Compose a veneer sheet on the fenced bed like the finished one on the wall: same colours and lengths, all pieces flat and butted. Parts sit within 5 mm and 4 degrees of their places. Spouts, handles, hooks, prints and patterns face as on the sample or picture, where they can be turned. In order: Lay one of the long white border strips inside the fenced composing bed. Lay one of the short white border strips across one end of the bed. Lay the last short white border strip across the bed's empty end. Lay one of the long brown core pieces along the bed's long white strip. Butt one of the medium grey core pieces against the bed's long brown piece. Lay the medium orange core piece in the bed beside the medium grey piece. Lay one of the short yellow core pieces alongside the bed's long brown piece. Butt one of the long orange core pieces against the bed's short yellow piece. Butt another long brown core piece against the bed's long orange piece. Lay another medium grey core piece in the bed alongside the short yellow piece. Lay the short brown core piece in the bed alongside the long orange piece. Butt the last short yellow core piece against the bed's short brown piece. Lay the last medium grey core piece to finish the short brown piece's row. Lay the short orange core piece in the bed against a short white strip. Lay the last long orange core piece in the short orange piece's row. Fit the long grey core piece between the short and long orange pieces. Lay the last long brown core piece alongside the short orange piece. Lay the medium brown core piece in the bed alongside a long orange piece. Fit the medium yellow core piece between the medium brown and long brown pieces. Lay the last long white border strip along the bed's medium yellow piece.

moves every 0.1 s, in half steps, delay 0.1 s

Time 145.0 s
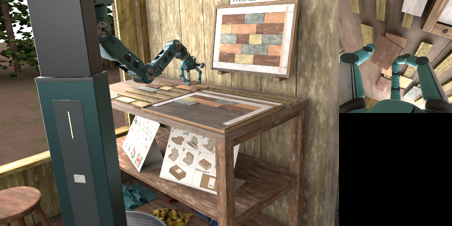C517 R517603717503598522408512462035t500440655i507504645m494504645e463574649

R521482432514584527500
R519482436514586529500
R513482441516588529500
R512482445518586527500
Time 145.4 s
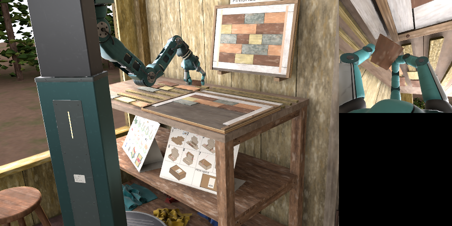C517 R520599703500595531402495518035t500440655i507504645m494504645e465576645

R523480456526584518500
R540476469533582511500
R554474478543578505500
R561472483548576500500
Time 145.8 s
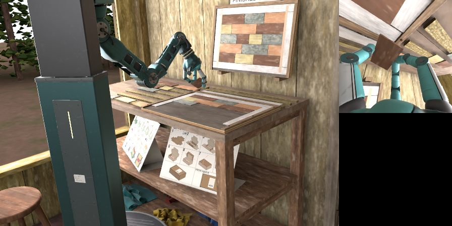C517 R525595694511588546431473567035t500440655i507504645m494504645e468576641

R557476485552572502500
R551478486557570505500
R541482483559568513500
R533486481562564519500
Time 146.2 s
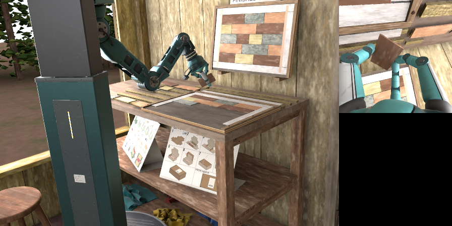C517 R538589691539567563473443577035t500440655i507504645m494504645e469579635

R525490482562560527500
R514492481561558533500
R506492479559556539500
R500494478560552543500
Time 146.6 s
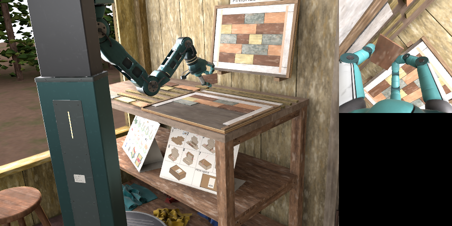C517 R544586687558547566516413547035t500440655i507504645m494504645e469583628

R494494474558550547500
R488496471555550554500
R481500467549550558500
R475506464543548563500
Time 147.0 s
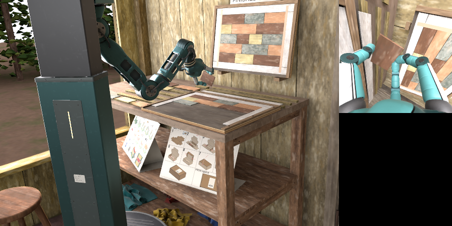C517 R543585682567542561556417496035t500440655i507504645m494504645e468586621

R471510458539548565500
R468516450534550567500
R463520445526552568500
R463526439520554569500
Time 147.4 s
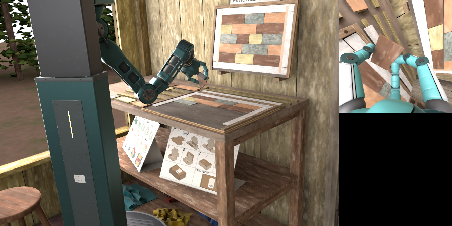C517 R537587673564558550577457452035t500440655i507504645m494504645e467589616

R462528431514560569500
R464530427508564568500
R464528425503566564500
R466526425501568558500
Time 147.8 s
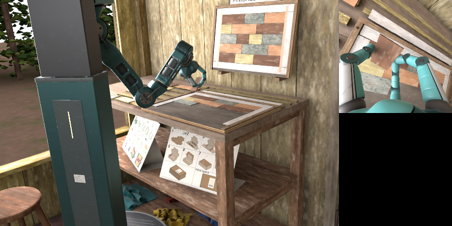C517 R529593658547582533559499419035t500440655i507504645m494504645e465591610

R466526427499572556500
R468526430500574552500
R479520441504578546500
R488514451509582541500
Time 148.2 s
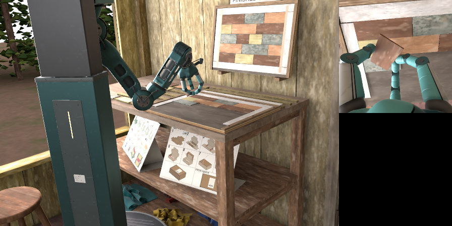C517 R521599642522596516508514401035t500440655i507504645m494504645e463593606

R495510460513582535500
R499510462515580531500
R499512458512572525500
R498516452510556519500
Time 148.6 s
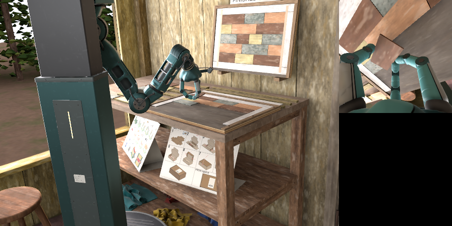C517 R519602632504598517447516417035t500440655i507504645m494504645e460594602

R496520448505532512500
R494526450
R497522468500502500500
R499516486
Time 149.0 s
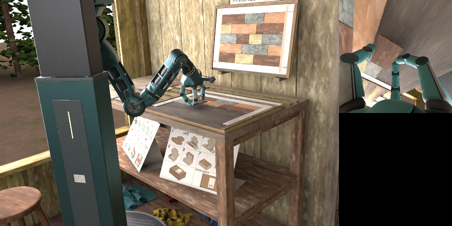C517 R518606622500598521425514435035t500440655i507504645m494504645e456596598

R500506498498500500500
R500502500
hold
hold
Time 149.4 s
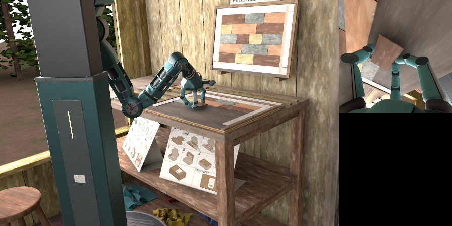C517 R518608620500598520425513435035t500440655i507504645m494504645e455597597

hold
hold
Re490490499
Re484482499
Re482480499
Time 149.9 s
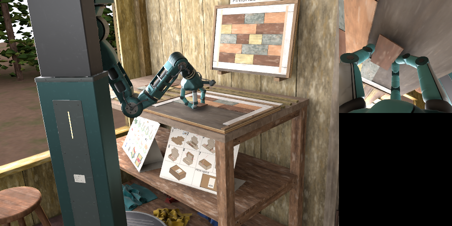C517 R518608620500598520425513435035t500440655i507504645m494504645e454596597

hold
R500500500
hold
hold
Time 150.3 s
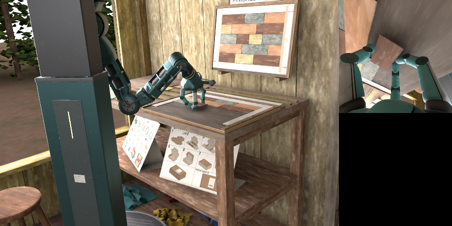C517 R518608620500598520425513435035t500440655i507504645m494504645e452593597

hold
R500504500502500500500
R502506500504500498500
R502506498
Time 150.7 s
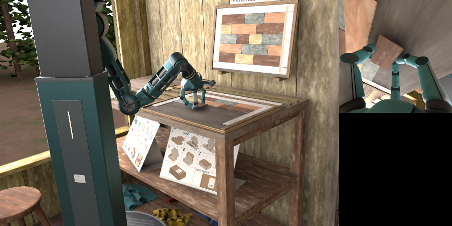C517 R518609620500598521425514435035t500440655i507504645m494504645e452594597

R500502498502500500500
hold
hold
Rt500495500m501500500
hold
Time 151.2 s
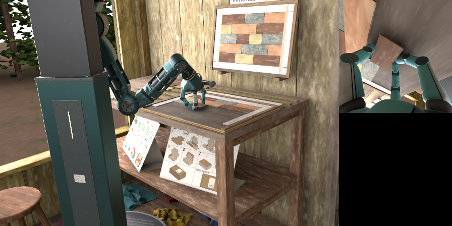C517 R518609620500597522425515435035t500440655i507504645m494504645e451594597

hold
Rt500495500
Rt500496499m500500499
Rt500499499
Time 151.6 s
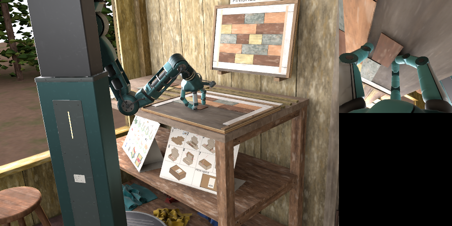C517 R518609620500597522425515435038t500434655i507504645m493504645e451594597

Rt500499499
Rt500499499
Rt500499499i498499499
Rt500500499
Ri498499499m501499500
Ri498499499
R500500500500500498500t500502500i494497497
R498500498497500488500
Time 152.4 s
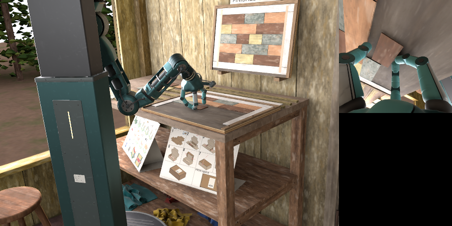C517 R518609620500597522425515435040t500432653i507504645m493504645e451594597

R496500496494502478500
R496500498492502475500i494497497
R500500502492502477500
R509500509i494497497
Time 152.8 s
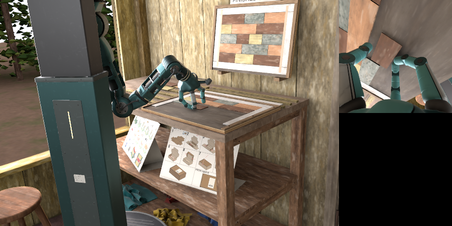C517 R518609619515597518428523435038t500434653i504502644m491505646e444596597

R516500519500500496500
R520502520i494497496
R518502519i494496496
R509502511
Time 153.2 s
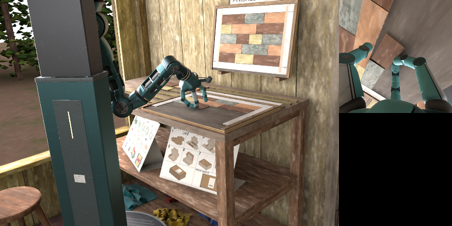C517 R522609623519597517428526435037t500434653i502501644m491505646e444596599

hold
R502500502
Ri494496496
hold
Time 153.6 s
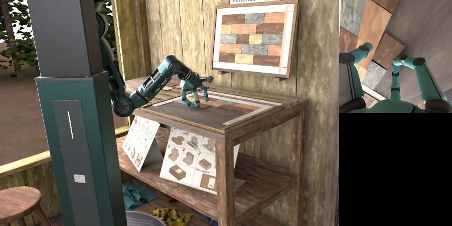C517 R523609624519597517428526435037t500434653i502501643m490506647e445596599

hold
R518498474i494496495
R536496451
R531498459
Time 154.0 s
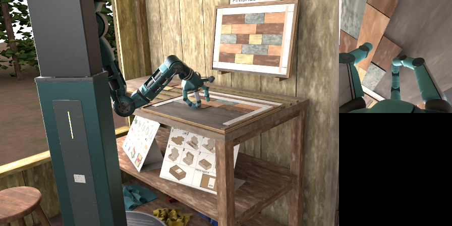C517 R525609621519597517428526435036t500434653i500500643m490506647e446595599

R513500485i494497496
R504500504
R507500509i494497496
R507500507i494497496
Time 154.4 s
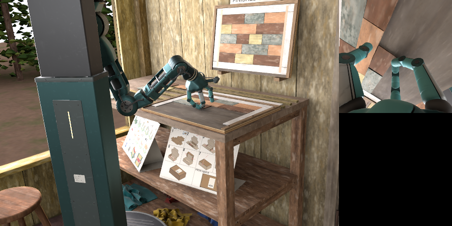C517 R528609618519597517428526435038t500434653i498499641m489507648e450594597

hold
Rm504498498
hold
hold
R498490504t500521500i535520514m467519505
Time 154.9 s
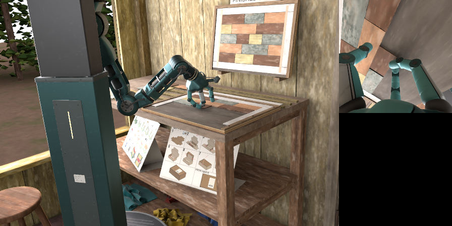C517 R529609618519597517428525435042t500434653i493496638m488507648e451594597

R495478510t500518500i544525515m459524503
R486468531498498500500m467519503
R478464556498494500500i526515503m487508500
R470474579496484500500m502499500
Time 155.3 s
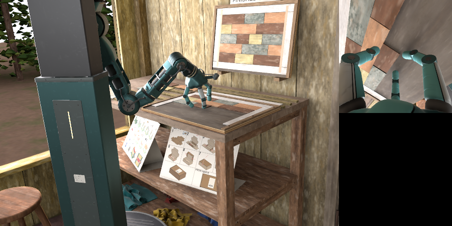C517 R527605621519597517429525435073t500451653i529517652m455526652e452594598

R468490595494476502500m505497500
R466498603494472502500
R466502603494472502500
R466502603492470503500
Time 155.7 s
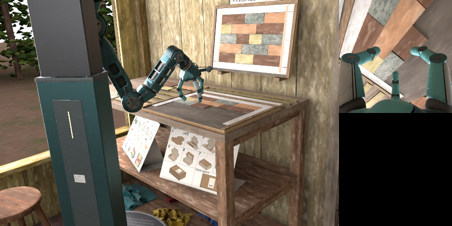C517 R521601640515598516439522424081t500451653i542524653m457525652e453593605

R466500603492470503500
R464500605494470504500
R464502605494470504500
R466502603494472502500
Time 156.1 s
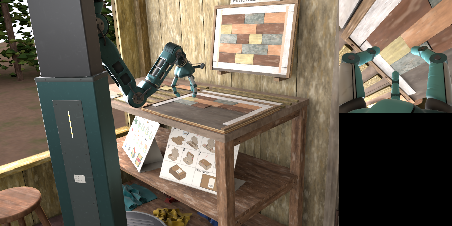C517 R513602662510599513457516411081t500451653i542524653m458525652e456590615

R466502603494472502500
R466500603494470502500
R466500605494470502500
R466500605494470502500
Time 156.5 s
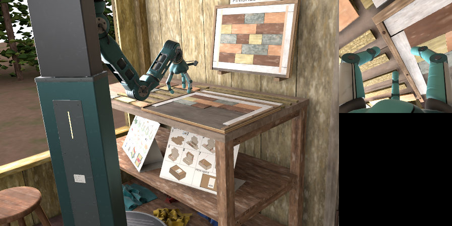C517 R505602686505600508479509403081t500451653i542524653m458525652e458584630

R466502603494472502500
R464500603494472502500
R464500603494472502500
R466500603496470502500
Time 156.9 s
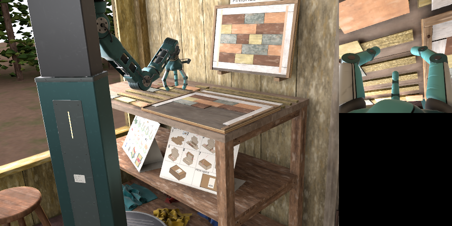C517 R498603706502600504498504400081t500451653i542524653m458525652e460577641

R466502601496472502500
R469506591496480502500
R474508578498488500500
R482506556
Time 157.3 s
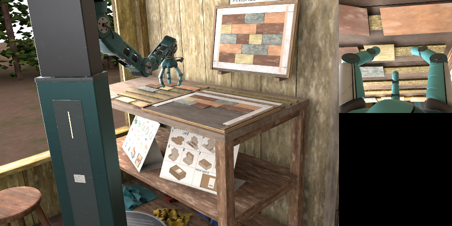C517 R490603727500600499517499401081t500451653i542524653m458524652e460564656

R489502535
R495500516
hold
hold
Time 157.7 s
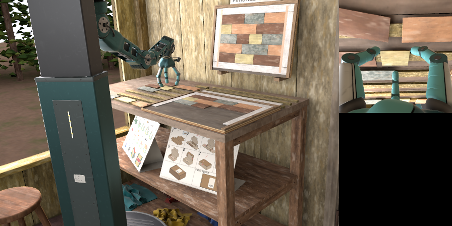C517 R487604735500600499519499402081t500451653i542524653m458524652e459558661

hold
R500516500
R502528500
R502532500
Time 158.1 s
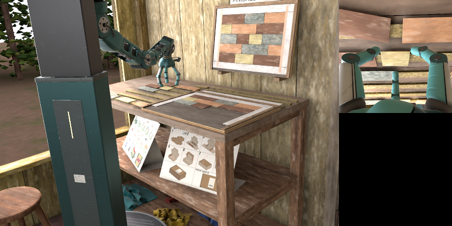C517 R487605735500600500519500402081t500451653i542524653m458524652e459558661

R500524500
R500514500
hold
hold
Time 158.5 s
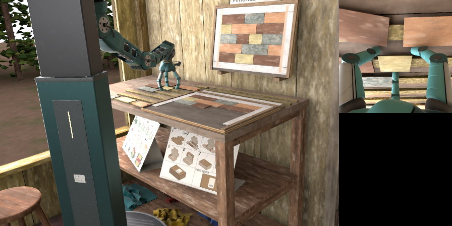C517 R488610735500600500519500402081t500451653i542524653m458524652e459559661

hold
Rt500506500i495497500m505497500
Rt500511500i490494500m510494500
Rt500503500i496498500m503498500
Rt500503499i495497499m505497499
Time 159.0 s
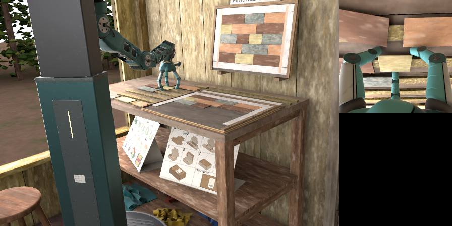C517 R488610735500600500519500402072t500457653i538522653m461522652e459559661

Rt500504499i494497499m508496499
hold
R498496500m507496499
R498486500
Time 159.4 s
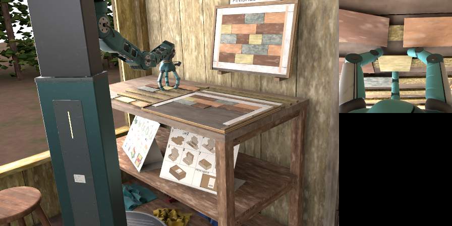C517 R488610735500600500519500402067t500459652i535520652m462522653e459559661

R502476494
R507468483
R512468475500500502500
R512474471
